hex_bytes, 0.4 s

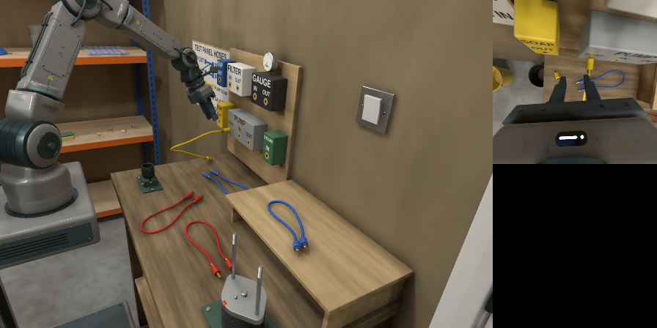R -112 371 1177, 41 91 10, 60 -19 -78, 33. Camera 582, 2 43 90, 100 -5 0

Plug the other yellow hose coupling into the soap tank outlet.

690469A865135F61D4B24
